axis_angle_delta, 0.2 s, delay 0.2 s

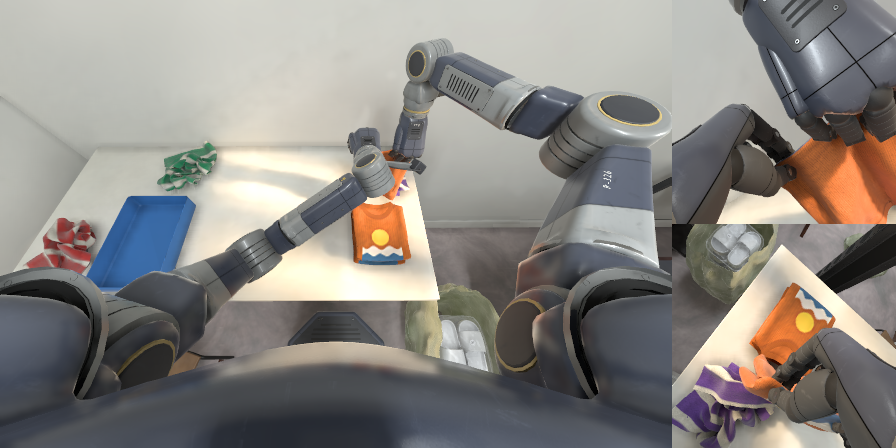R 582 -202 253, 45 -1 -89, -89 0 -45, 1, tips 17 36 124, 21 52 126, 5 52 126, -13 49 122, -28 49 109. L 581 -90 254, 44 0 -90, -90 0 -44, 2, tips 13 -36 125, 22 -53 127, 5 -54 127, -13 -48 122, -28 -49 109. Base. Head 0 62. Camera 99 -1 729, 47 0 -88, 0 -100 0

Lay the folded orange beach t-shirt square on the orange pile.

right position: -1.0 -0.1 -3.2; rotation: 0.06 -1.00 -0.02 0.9; gripper: 0.0; thumb: 0.3 3.7 -1.9; index: -0.2 -2.3 -1.2; middle: 0.0 -1.3 -0.7; ring: 0.0 -0.2 -0.1
left position: -1.0 0.1 -3.3; rotation: 0.07 -0.97 0.23 1.3; gripper: 0.0; thumb: 0.8 -3.9 -2.1; index: -0.3 2.5 -1.2; middle: 0.0 1.4 -0.8; ring: 0.0 0.1 -0.1; little: 0.0 -0.1 0.0
base: 0.0 0.0 0.0
